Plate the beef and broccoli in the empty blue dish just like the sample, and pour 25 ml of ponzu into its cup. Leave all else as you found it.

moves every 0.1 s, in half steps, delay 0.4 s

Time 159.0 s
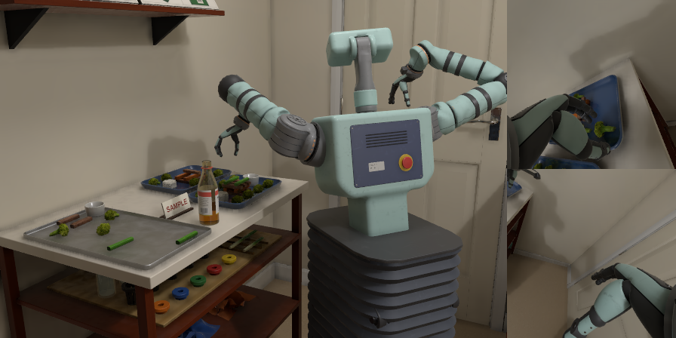C515 R636560709500600500464500593081t513490603i518589604m503590605e704542651 L477606720500600501600500508043t512488604i520433606m506433605e485539652

hold
hold
hold
hold
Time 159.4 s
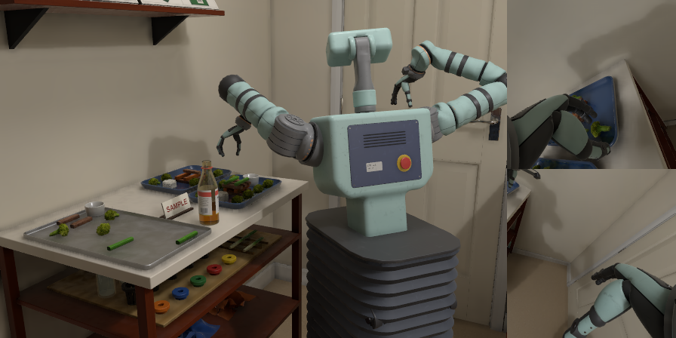C515 R637560708500600499465500594081t513490603i518589604m503590605e704542649 L478606721500600500600500506043t512488604i520433606m506433605e485539653

hold
hold
L490492476t500504500i499496500m499496500
L476486452t500505500m499495500
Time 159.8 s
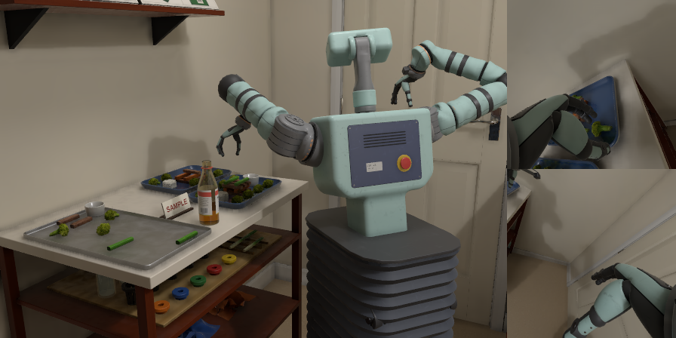C515 R636560707500600500465500594081t513490603i518589604m503590605e704542649 L478606721500600501600500506043t512488604i520433606m506433605e485538652

L461488426500498500500m500496500
L451494404500496500500
L446498392500492500500
L444498386498490499500
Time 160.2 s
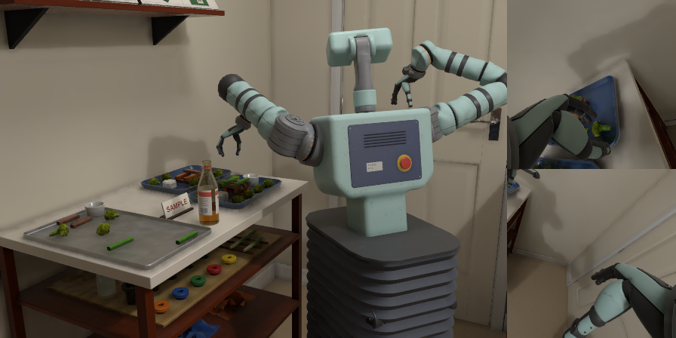C515 R637560708500600500465500594081t513490603i518589604m503590605e704542649 L477606719500600500600500506044t512489605i520432606m506432605e484537651

L444498386498490499500
L443498388498490499500
L442498387497490501500
L443498385497490501500e459528388
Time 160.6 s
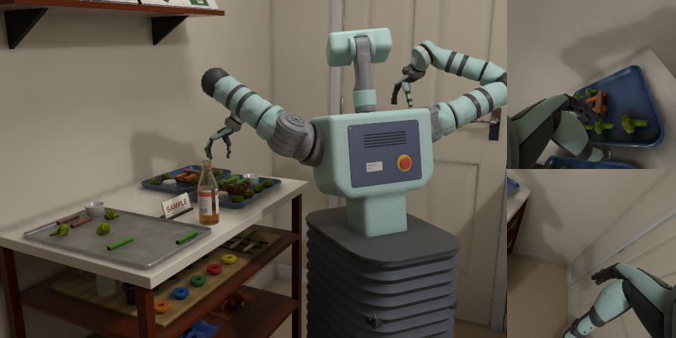C515 R637560708500600500465500594081t513490603i518589604m503590605e704542649 L467605700500600501600500509052t512493605i520429606m506428605e472532635

L444498386498490499500e463544381
L444498386498490499500e474556378
L443498385497490501500
L443498385497488501500
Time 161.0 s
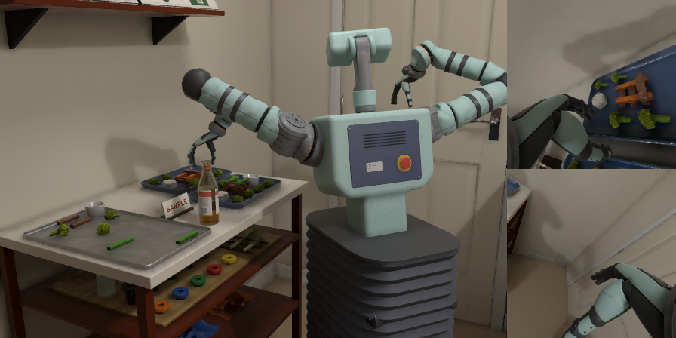C515 R637560708500600500465500594081t513490603i518589604m503590605e704542649 L454605676500600501599500516052t512493604i520429606m506428605e461532612

L443496385499488502500
L444498386499490502500
L444498386497490501500
L443498385497490501500
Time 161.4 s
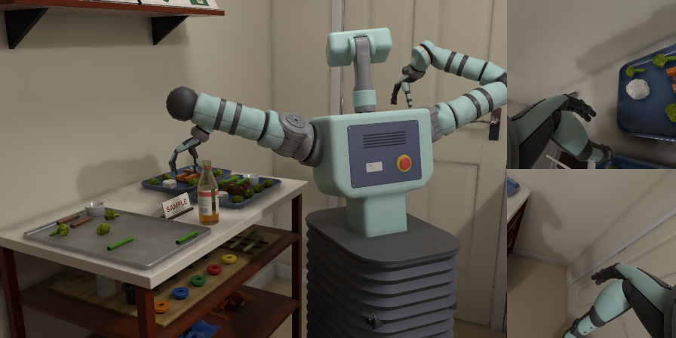C515 R636560707500600500465500594081t513490603i518589604m503590605e704542649 L442605651501600501597499523052t512493604i520429606m506428605e455544583

L443498385497490501500
L444498386497490501500e549514436
L444498386499490502500e552484444
L444496386499490502500e549470454
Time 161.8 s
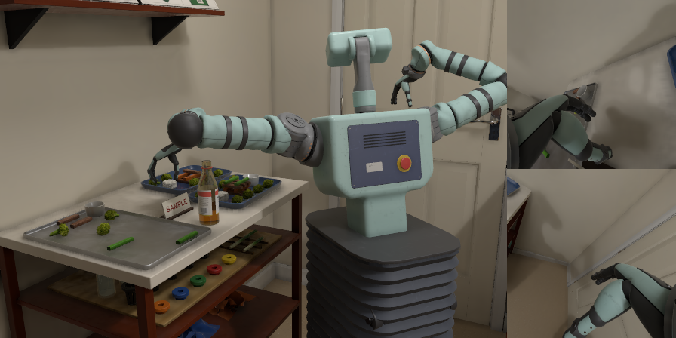C515 R636560707500600500465500594081t513490603i518589604m503590605e704542649 L429605626501600501595499531052t512493604i520429606m506428605e461557558

L444496386499490502500e542466466
L445498389499490502500e539452476
L451498399e530436492
L457498412499496502500e520438505
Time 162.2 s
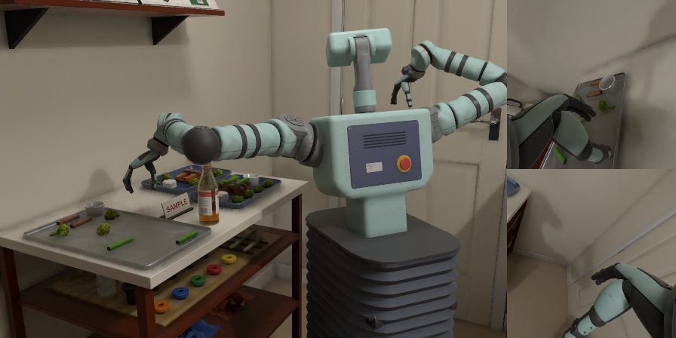C515 R636560708500600500465500594081t513490603i518589604m503590605e704542649 L417605601501600501593499538052t512493604i520429606m506428605e472561542

L471504438e509466505
L482512462e502492501
L493508480
hold
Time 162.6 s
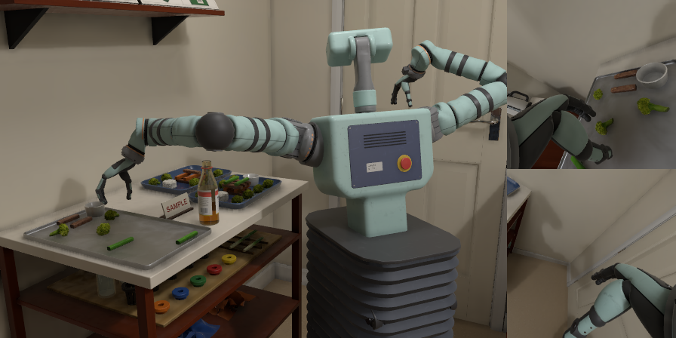C515 R636560707500600500465500594081t513490603i518589604m503590605e704542649 L405605578501600501590499543052t512493604i520429606m506428605e480551537

L501498498
hold
hold
hold
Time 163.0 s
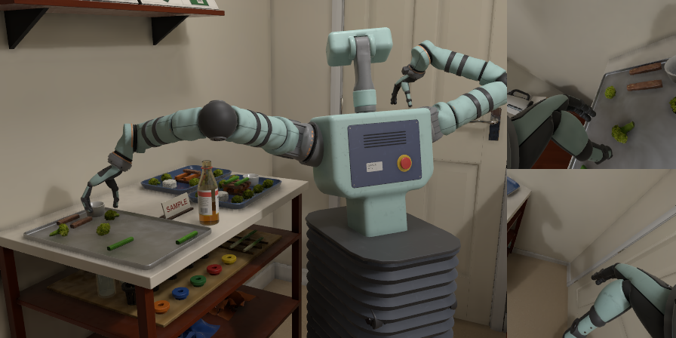C515 R636560708500600500465500594081t513490603i518589604m503590605e704542649 L400607568500600501590499544052t512493604i520429606m506428605e481546538

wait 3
L503496499
L505496498
L505496498
hold
hold
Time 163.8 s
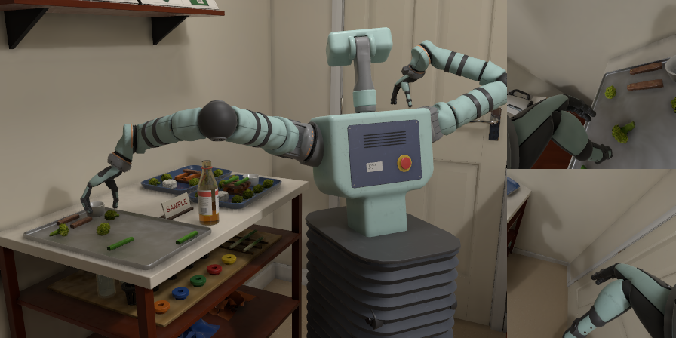C515 R636560708500600500465500594081t513490603i518589604m503590605e704542649 L399607568500600500590500544052t512493604i520429606m506428605e481546538

L497514505e490488513
L492532510e479482525
L491548511
L494558510
L498548503
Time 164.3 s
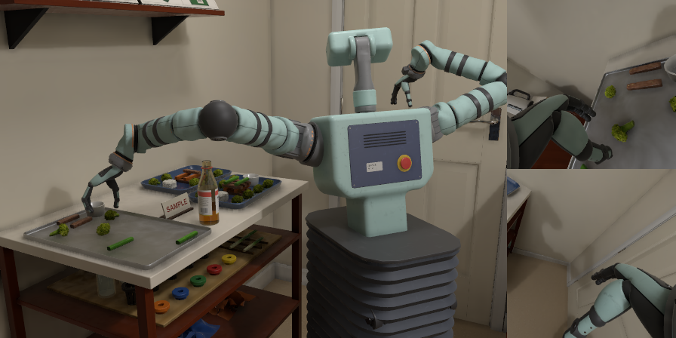C515 R636560708500600500465500594081t513490603i518589604m503590605e704542649 L400607568500600500590500544052t512493604i520429606m506428605e482546537

L501530498
L501512498
hold
hold
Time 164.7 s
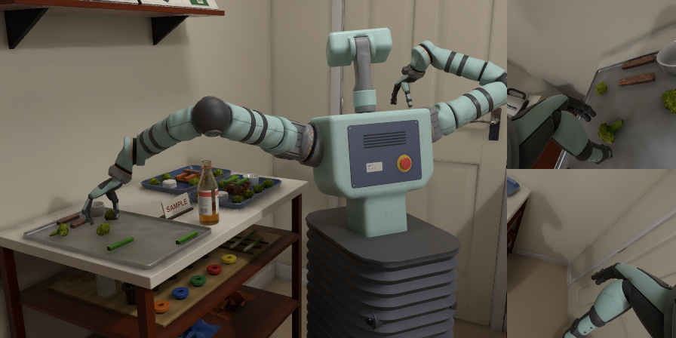C515 R636560708500600500465500594081t513490603i518589604m503590605e704542649 L398618571500600500590500544052t512493604i520429606m506428605e476545543

L503498499t500497500i500501500m500503500
Lt500491500i500506500m500509500
Lt500488500i500510500m500512500
Lt500488500i500510500m500512500
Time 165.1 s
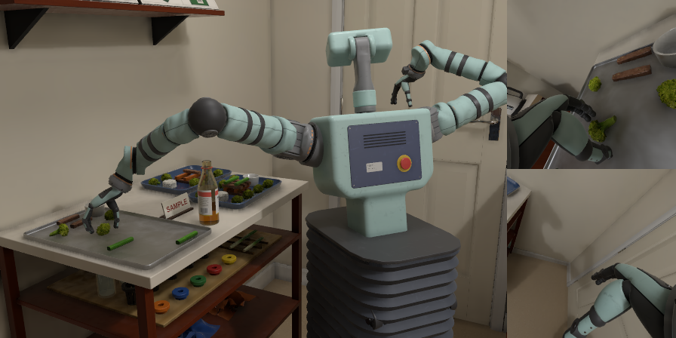C515 R636560707500600500465500594081t513490603i518589604m503590605e704542649 L398623571500600500590500544052t512493604i520429606m506428605e475545544

Lt500490500m500506500
Lt500502499i500507499m500500499
Lt501497499i500503499m500504498
Lt501496499
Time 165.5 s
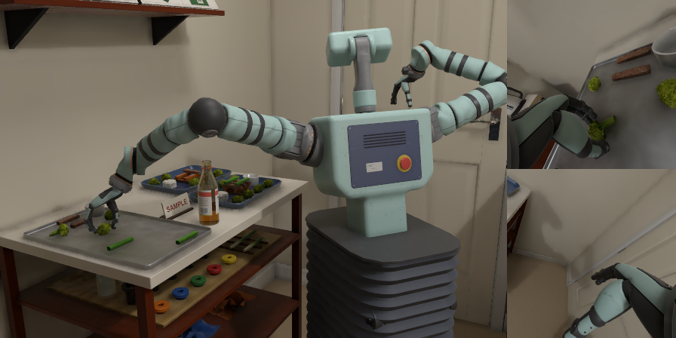C515 R636560708500600500465500594081t513490603i518589604m503590605e704542649 L398623571500600500590500544036t512485605i520436606m506437606e475545544

L501496498t501494499
hold
hold
L503470499
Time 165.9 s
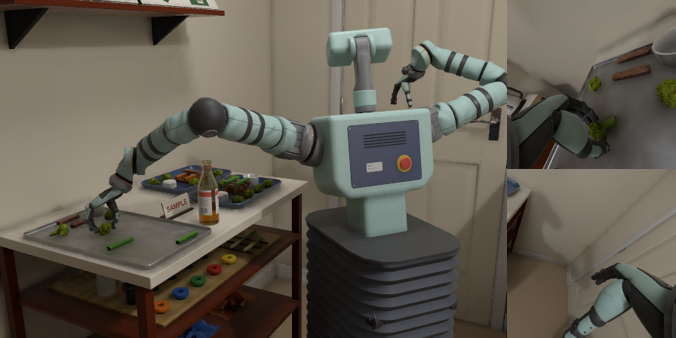C515 R636560708500600500465500594081t513490603i518589604m503590605e704542649 L398623571500600500590500544034t512486605i520440606m506439605e475545544

L503444504e517494486
L509426528500502500500e514492492
L518422563500508500500e503488502
L525440594500514500500e489490515
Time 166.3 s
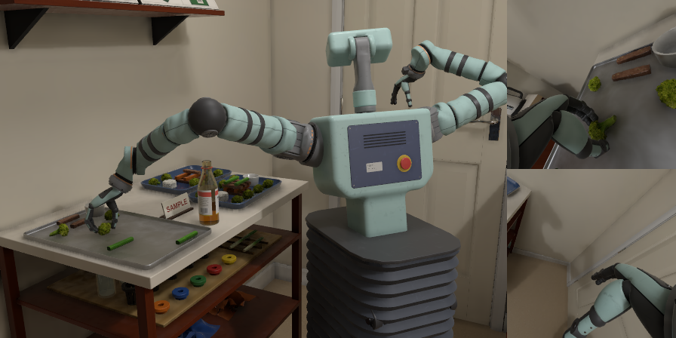C515 R636560708500600500465500594081t513490603i518589604m503590605e704542649 L398622571500600500590500544033t513485604i520440605m506439605e475545544

L528464614500518500500e474494527
L530482622500522500500e466498536
L530492622500526500500e460504542
L530498622500526500500e457510549
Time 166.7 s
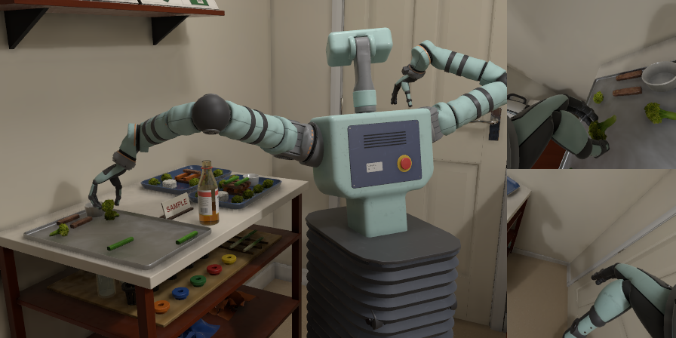C515 R636560707500600500465500594081t513490603i518589604m503590605e704542649 L400607581500600500591500540033t513485604i520440605m506439605e477543543

L532496623503526499500e455510555
L532496623503526499500e455510564
L532496623500526500500e457512570
L532498623500526500500
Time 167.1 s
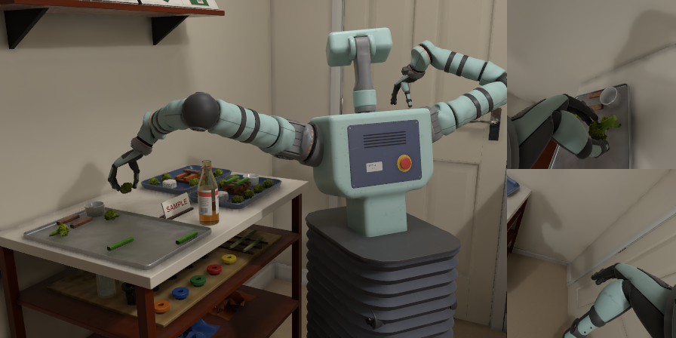C515 R636560708500600500465500594081t513490603i518589604m503590605e704542649 L407604608500600499597500524033t513485604i520440605m506439605e470543550

L530498622502524501500
L531496621502524501500
L531496621503526499500
L530496622503526499500
